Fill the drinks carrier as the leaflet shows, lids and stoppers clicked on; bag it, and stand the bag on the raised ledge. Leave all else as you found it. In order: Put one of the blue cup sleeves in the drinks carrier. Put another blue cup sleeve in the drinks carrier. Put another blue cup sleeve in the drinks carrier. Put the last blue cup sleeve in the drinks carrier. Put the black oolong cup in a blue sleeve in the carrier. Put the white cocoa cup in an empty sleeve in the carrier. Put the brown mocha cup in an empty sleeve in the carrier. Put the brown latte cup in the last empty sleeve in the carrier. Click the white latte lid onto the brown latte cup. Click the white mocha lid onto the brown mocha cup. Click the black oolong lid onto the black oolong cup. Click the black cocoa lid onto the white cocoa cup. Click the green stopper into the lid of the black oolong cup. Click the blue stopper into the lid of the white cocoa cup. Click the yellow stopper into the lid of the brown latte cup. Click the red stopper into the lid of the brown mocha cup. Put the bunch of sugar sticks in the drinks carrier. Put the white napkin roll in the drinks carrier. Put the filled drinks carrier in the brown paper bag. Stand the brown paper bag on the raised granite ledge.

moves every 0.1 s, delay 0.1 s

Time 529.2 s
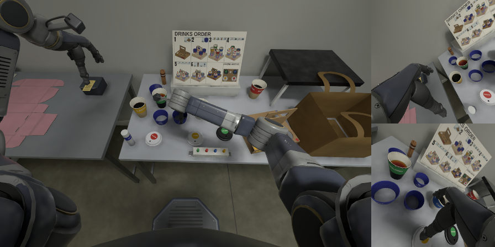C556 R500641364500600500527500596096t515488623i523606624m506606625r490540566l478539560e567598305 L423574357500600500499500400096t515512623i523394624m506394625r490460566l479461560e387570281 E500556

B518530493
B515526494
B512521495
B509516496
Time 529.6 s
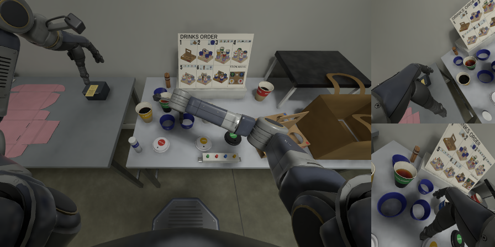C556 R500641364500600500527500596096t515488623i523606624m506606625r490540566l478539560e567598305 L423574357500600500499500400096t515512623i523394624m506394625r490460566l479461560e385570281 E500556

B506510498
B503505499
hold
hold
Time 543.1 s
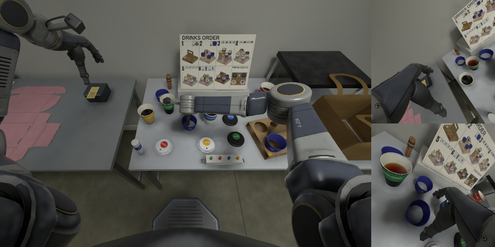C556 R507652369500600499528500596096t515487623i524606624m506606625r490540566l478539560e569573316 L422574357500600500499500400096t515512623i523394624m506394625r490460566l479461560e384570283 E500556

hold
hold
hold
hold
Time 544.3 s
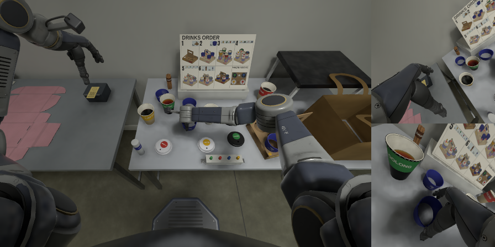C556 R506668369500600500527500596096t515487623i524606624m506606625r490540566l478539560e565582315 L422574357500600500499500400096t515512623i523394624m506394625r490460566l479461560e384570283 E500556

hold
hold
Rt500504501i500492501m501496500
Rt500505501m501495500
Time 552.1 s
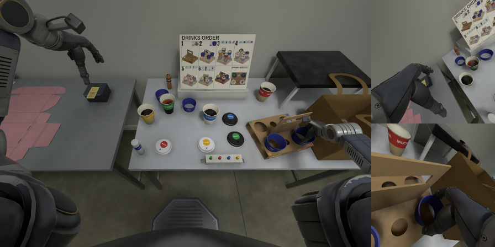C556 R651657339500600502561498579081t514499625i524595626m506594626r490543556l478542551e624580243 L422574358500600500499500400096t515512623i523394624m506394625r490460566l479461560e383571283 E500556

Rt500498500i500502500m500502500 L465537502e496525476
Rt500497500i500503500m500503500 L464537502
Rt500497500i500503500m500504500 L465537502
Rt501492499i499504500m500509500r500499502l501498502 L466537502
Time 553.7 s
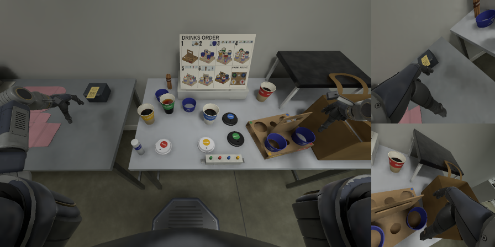C556 R648621339500600503560498580096t515488623i523606624m506606626r490541565l479539559e627558238 L362639364500600500498500400096t515512623i523394624m506394625r490460566l479461560e387596267 E500556

R454487506499492500500e501492506
R451495506499492500500e501494510
R450499506500492500500e501497512
R450500506500492501500e500497517
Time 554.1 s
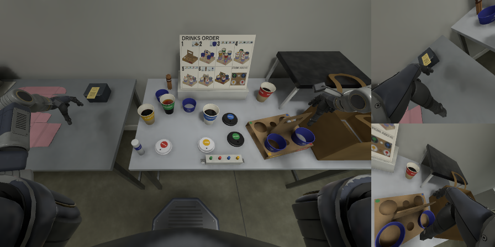C556 R628615342500600502551498586096t515488623i523606624m506606626r490540566l479539559e627556240 L361641364500600500498500400096t515512623i523394624m506394625r490460566l479461560e387596267 E500556

R450499507499492501500
R450498506499492500500
R450498506500492500500e498500526
R451498506500492500500e497499528 L500499498
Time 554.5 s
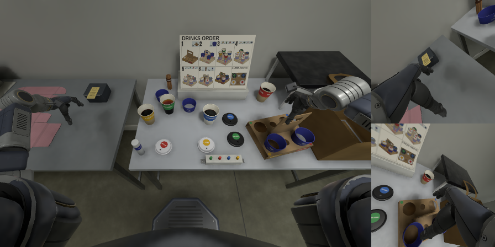C556 R606615346500600501540499592096t515488623i523606624m506606626r490540566l479539559e628555248 L361642364500600500498500400096t515512623i523394624m506394625r490460566l479461560e388596267 E500556

R451498506499492500500e496499531
R450498506499492500500e494500534
R450499506500492500500e492500535
R454500505500492500500e490501534
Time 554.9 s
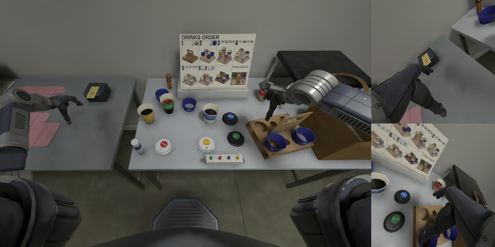C556 R584613349501600501528499596096t515488623i523606624m506606626r490540566l479539559e626553261 L361640364500600500498500400096t515512623i523394624m506394625r490460566l479461560e387596267 E500556

R472499503
hold
hold
hold
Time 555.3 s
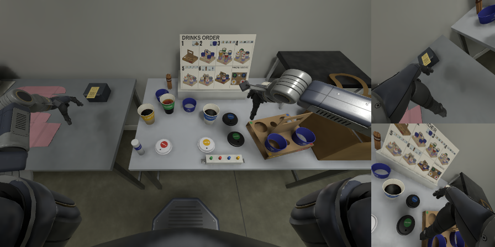C556 R571613351501600500521499598096t515488623i523606624m506606626r490540566l479539559e623554271 L361641364500600500498500400096t515512623i523394624m506394625r490460566l479461560e388596266 E500556

R501499499
hold
hold
R501500499
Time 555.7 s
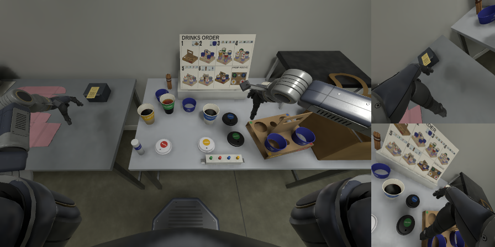C556 R571613351500600501521499598096t515488623i523606624m506606626r490540566l479539559e623554271 L361641364500600500498500400096t515512623i523394624m506394625r490460566l479461560e387596267 E500556

R501500499 L501498499
R501500499
hold
hold
hold
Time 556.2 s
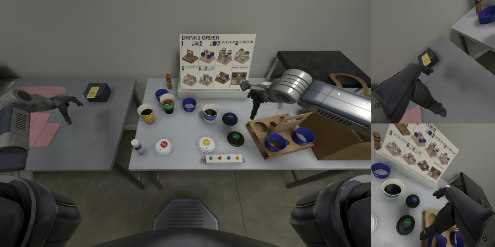C556 R571613351500600500521499598096t515488623i523606624m506606626r490540566l479539559e623554271 L361641364500600500498500400096t515512623i523394624m506394625r490460566l479461560e387596267 E500556

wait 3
B503495497
B509486491
B516476485
B521467480
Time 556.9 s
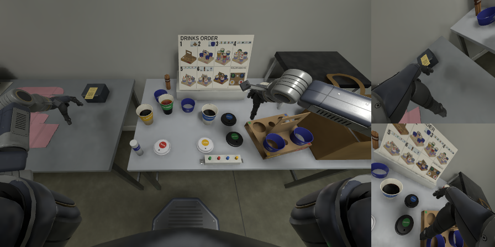C556 R571613351501600501521499598096t515488623i523606624m506606626r490540566l479539559e625554272 L362641364500600500498500400096t515512623i523394624m506394625r490460566l479461560e389596268 E500556

B526459475
B530453470
B532449468
B533447467
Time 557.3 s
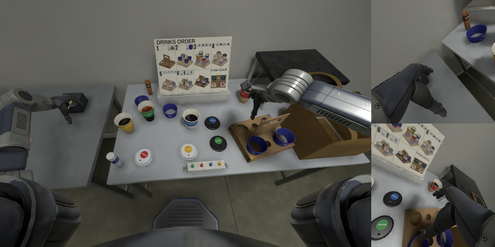C556 R571614351501600500522500598096t515488623i523606624m506606626r490540566l479539559e624554270 L362641364500600500498500400096t515512623i523394624m506394625r490460566l479461560e388596267 E500556

B533447467
B531450469
B528454472
B525461475
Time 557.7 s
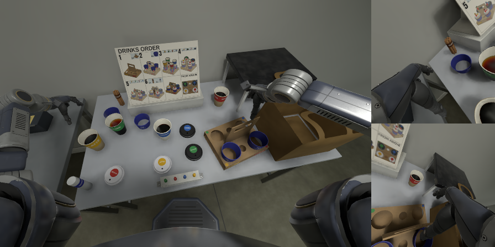C556 R571614351500600500521500598096t515488623i523606624m506606626r490540566l479539559e623554270 L361641364500600500498500400096t515512623i523394624m506394625r490460566l479461560e387596266 E500556

B520469480
B514479487
B507489493
hold
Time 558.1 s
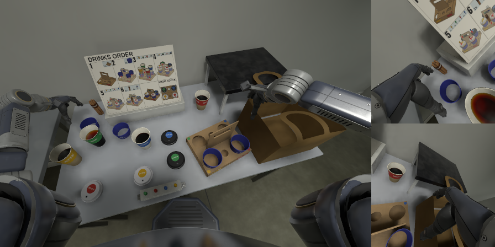C556 R570614350500600500521500598096t515488623i523606624m506606626r490540566l479539559e622554269 L360640363499600500498500400096t515512623i523394624m506394625r490460566l479461560e386596265 E500556

hold
hold
hold
L503499501500500500500
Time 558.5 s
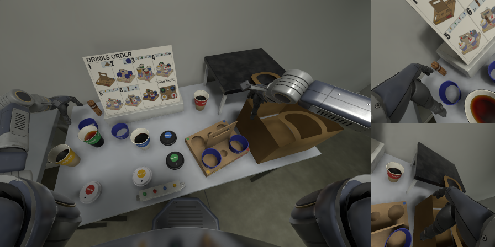C556 R571613351501600501521499598096t515488623i523606624m506606626r490540566l479539559e624554271 L361641364500600500498500400096t515512623i523394624m506394625r490460566l479461560e388596267 E500556

hold
hold
hold
hold
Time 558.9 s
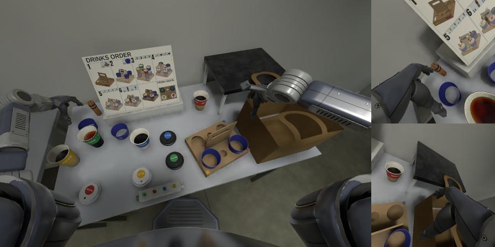C556 R571614351500600500521500598096t515488623i523606624m506606626r490540566l479539559e623554270 L361641364500600500498500400096t515512623i523394624m506394625r490460566l479461560e387596266 E500556

hold
hold
hold
hold
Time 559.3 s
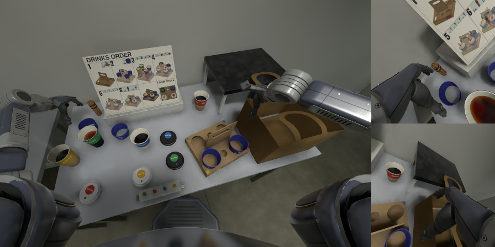C556 R571613351501600501521499598096t515488623i523606624m506606626r490540566l479539559e623554271 L361641364500600500498500400096t515512623i523394624m506394625r490460566l479461560e387596267 E500556

hold
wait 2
L501511500
L501523500
L502528500
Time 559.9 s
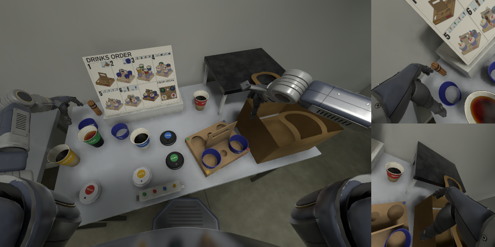C556 R571613351501600501521499598096t515488623i523606624m506606626r490540566l479539559e623554271 L361643364500600500498500400096t515512623i523394624m506394625r490460566l479461560e388597267 E500556

L502526500
L501516499
hold
hold
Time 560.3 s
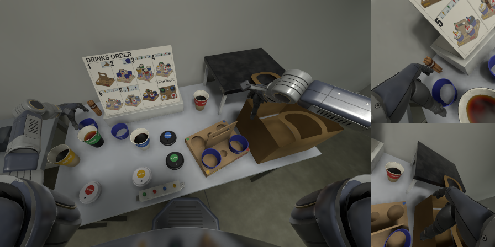C556 R571613351501600500521499598096t515488623i523606624m506606626r490540566l479539559e623554270 L361653364500600500498500400096t515512623i523394624m506394625r490460566l479461560e391600268 E500556

hold
hold
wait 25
L500510498
L500521498
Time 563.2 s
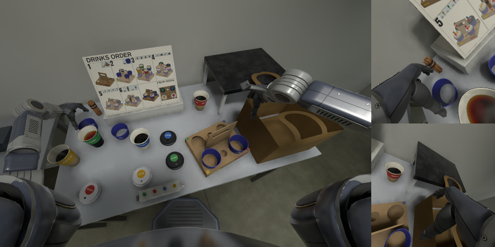C556 R571613351500600501521499598096t515488623i523606624m506606626r490540566l479539559e623554271 L361654364500600500498500400096t515512623i523394624m506394625r490460566l479461560e391600268 E500556

L501524498
L500522498
L500520499
L501517499
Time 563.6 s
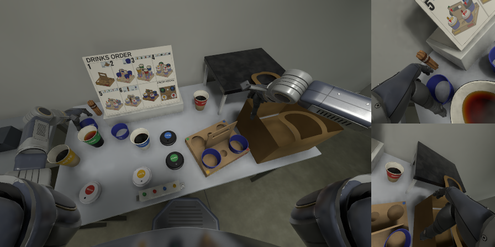C556 R571613351501600501521499598096t515488623i523606624m506606626r490540566l479539559e623554271 L361664364500600500498500400096t515512623i523394624m506394625r490460566l479461560e393603270 E500556

L501509498
L500502499
hold
hold
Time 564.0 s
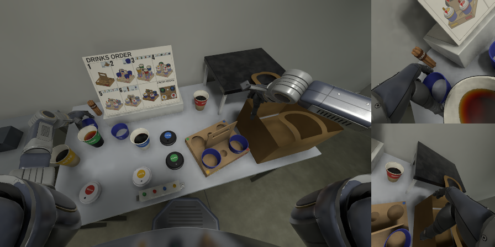C556 R571613351500600501521499598096t515488623i523606624m506606626r490540566l479539559e623554271 L361668364500600500498500400096t515512623i523394624m506394625r490460566l479461560e395603271 E500556

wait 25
Lt500495501i500508501m500505500
hold
Lt500495501i501507500m500505500
Lt500494500i501505500m500505500
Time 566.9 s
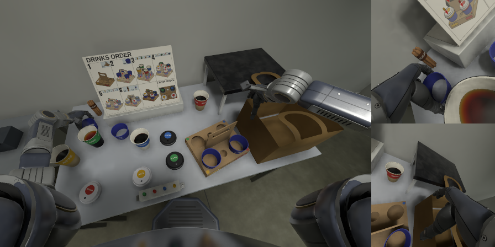C556 R571613351500600501521499598096t515488623i523606624m506606626r490540566l479539559e623554271 L361668364500600500498500400092t515508624i523402625m506398625r490460566l479461560e395603271 E500556

Lt500494500i500505500m500505500
Lt500499500i500501500m500505500
Lt500501500m500505500
Lm500505500
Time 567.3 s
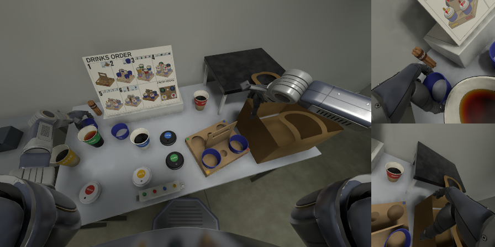C556 R571613351500600501521499598096t515488623i523606624m506606626r490540566l479539559e623554271 L361668364500600500498500400085t515505624i524405625m506404625r490460566l479461560e395603271 E500556

Lt500497500i500502500m501500500
Lt500491501i500504500m500501500r500500499l500499499
Lt500486502i499506501m500504500r500500497l501500497
Lt500485502i499508501m500507500l501500497
Lm500508500r500500497l501499497
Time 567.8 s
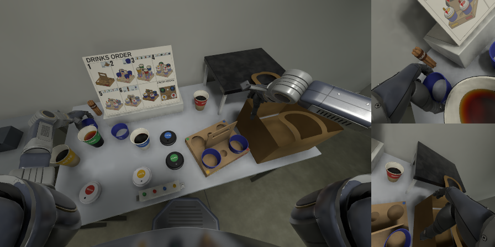C556 R571613351500600501521499598096t515488623i523606624m506606626r490540566l479539559e623554271 L361668364500600500498500400082t515503624i524406625m506405625r490460565l479461559e395603271 E500556

Li499510501m500509500r500500497l501499497
L501491499r500500497
L501478499t500486501r500500497l500500498e492494494
L500466499
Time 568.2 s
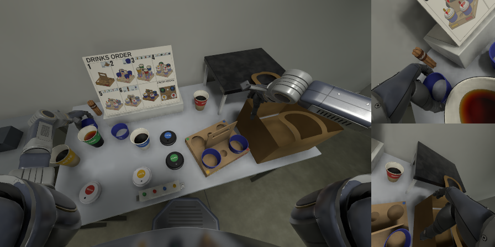C556 R571613351500600500521499598096t515488623i523606624m506606626r490540566l479539559e623554270 L361667364500600500498500400080t515502624i524407625m506407625r490460561l479460555e395603270 E500556

L500458498i500508501m500507500r500499497l500500498
L501452499
L502448499
L508448497499501500500t501486501r500499499l500499499e488484495
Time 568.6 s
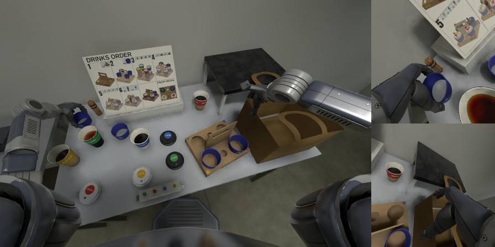C556 R571613351500600501521499598096t515488623i523606624m506606626r490540566l479539559e623554271 L361649364500600500499500400080t515502624i524407626m506406626r490459558l479460553e390599267 E500556

L518451493499502500500e489487492
L530462488500504500500e494497488
L542478483500506499500r500499499l500499499e501507484
L549491481500507499500e505513484
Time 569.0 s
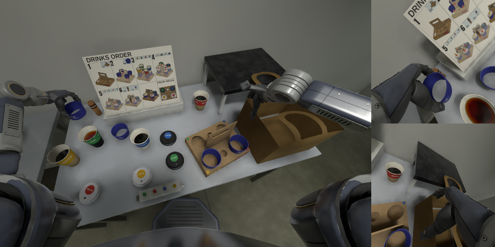C556 R571613351500600500521499598096t515488623i523606624m506606626r490540566l479539559e623554271 L369628361499600500495500400080t515501624i524407626m506406626r490459557l478459552e386595262 E500556

L552497480500508499500
L553500480499508499500
L552500480499508499500
L552500480500508499500e510513490
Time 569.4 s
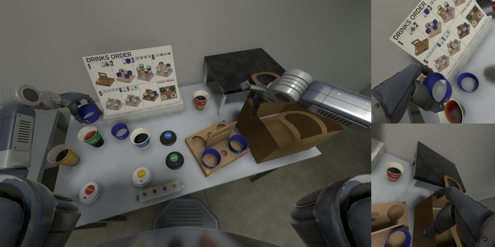C556 R571613351500600500521499598096t515488623i523606624m506606626r490540566l479539559e623554271 L391626353499600500484500401080t515501624i524407626m506406626r490458556l478458551e389602255 E500556

L552500480500508500500e509511491
L552500481500507500500e509511495
L553500483499507499500e510510500
L553500485499508499500e509509504
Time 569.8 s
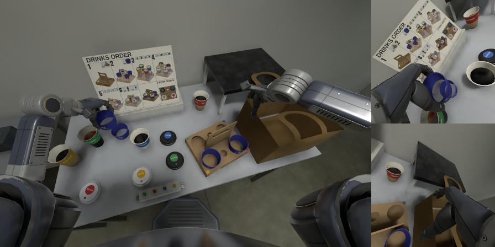C556 R571613351500600500521499598096t515488623i523606624m506606626r490540566l479539559e623554271 L414626344499600500473500404080t515501624i524407626m506406626r490458556l478458551e393608251 E500556

L554500487500508500500e509508507
L554500489500508500500e508506512
L553500490500508499500e507504516
L554500492500508499500
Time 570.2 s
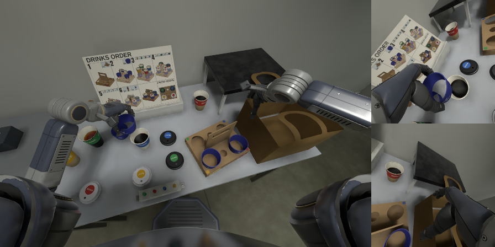C556 R571613351500600501521499598096t515488623i523606624m506606626r490540566l479539559e623554271 L438626338499600500462500408080t515501624i524407626m506406626r490458556l478458551e397612253 E500556

L554500494500507500500
L554500496500507500500
L555500498500508499500
L554500499500508499500e514494538
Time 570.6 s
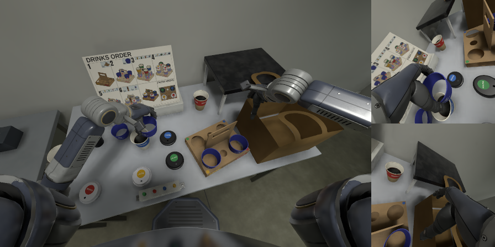C556 R571613351500600501521499598096t515488623i523606624m506606626r490540566l479539559e623554271 L462626336499600500451500413080t515501624i524407626m506406626r490458556l478458551e402613265 E500556

L554499500500507500500e516492540
L554501500500507500500e522493539
L554504500500508499500e525495534
L551510500501508499500e526497527
